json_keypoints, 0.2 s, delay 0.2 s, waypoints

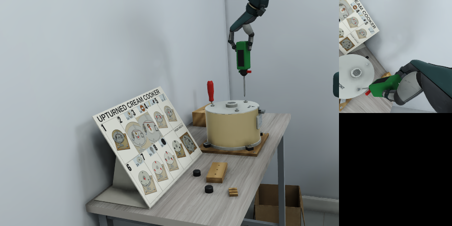R 179 -466 374, -24 -11 -97, 56 -82 -5, 34, tips 25 22 124, 20 72 125, 7 69 125. Base. Camera 1092 635 499, -44 -86 -25, -87 48 -10
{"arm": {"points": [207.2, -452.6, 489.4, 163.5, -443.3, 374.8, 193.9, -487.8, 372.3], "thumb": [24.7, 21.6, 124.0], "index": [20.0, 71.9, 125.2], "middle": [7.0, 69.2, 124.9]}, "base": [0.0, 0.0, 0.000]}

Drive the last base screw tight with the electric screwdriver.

{"arm": {"points": [207.4, -452.7, 490.2, 167.7, -449.4, 375.3, 189.9, -481.9, 373.4], "thumb": [23.4, 64.9, 105.2], "index": [20.3, 47.8, 118.1], "middle": [5.7, 51.6, 117.3]}, "base": [-0.1, 0.0, -0.001]}
